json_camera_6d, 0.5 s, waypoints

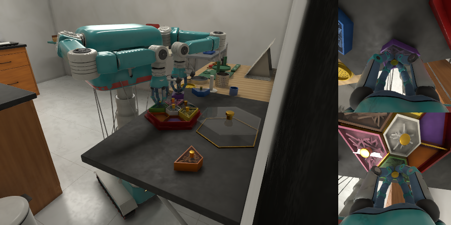R -39 -46 920, 4 91 41, -88 23 -43, 7, tips 0 -10 122, 11 0 123, 0 10 123, -10 0 123. L 50 -123 1101, -2 89 46, 5 46 -89, 8, tips 0 10 122, 10 0 122, 0 -11 123, -10 0 123. Base. Camera 431, 0 -89 -45
{"right": {"position": [-0.039, -0.046, 0.920], "rotation": [0.481, 0.342, -0.807, -0.876, 0.227, -0.426], "gripper": 0.007, "thumb": [0.000, -0.010, 0.122], "index": [0.011, 0.000, 0.123], "middle": [0.000, 0.010, 0.123], "ring": [-0.010, 0.000, 0.123]}, "left": {"position": [0.050, -0.123, 1.101], "rotation": [0.999, -0.006, 0.049, 0.046, 0.457, -0.888], "gripper": 0.008, "thumb": [0.000, 0.010, 0.122], "index": [0.010, 0.000, 0.122], "middle": [0.000, -0.011, 0.123], "ring": [-0.010, 0.000, 0.123]}, "base": [0.000, 0.000, 0.000]}

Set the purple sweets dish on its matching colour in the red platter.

{"right": {"position": [-0.039, -0.057, 0.915], "rotation": [0.481, 0.342, -0.807, -0.876, 0.225, -0.427], "gripper": 0.020, "thumb": [0.000, -0.019, 0.123], "index": [0.019, 0.000, 0.123], "middle": [0.000, 0.018, 0.123], "ring": [-0.018, 0.000, 0.123]}, "left": {"position": [0.051, -0.140, 1.090], "rotation": [0.998, -0.011, 0.060, 0.059, 0.457, -0.888], "gripper": 0.000, "thumb": [0.000, -0.001, 0.116], "index": [-0.007, 0.000, 0.112], "middle": [0.000, 0.007, 0.112], "ring": [0.008, 0.000, 0.111]}, "base": [0.000, 0.000, 0.000]}
